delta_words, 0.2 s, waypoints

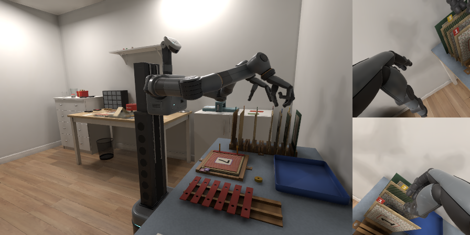R 486 114 846, 0 100 0, 90 0 -44, 16, tips 17 30 124, 25 63 125, 6 63 124, -13 40 67. L 503 116 1097, 0 100 0, -89 0 46, 96, tips 17 13 122, 29 -106 123, 6 -107 125, -18 -107 121. Base. Camera 348, -1 19 98, 100 3 0

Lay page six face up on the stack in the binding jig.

R left 2 down 32 near 2 tipaway 0 close 10t500505500i500495500m500496500r500500499 L right 0 B500500501
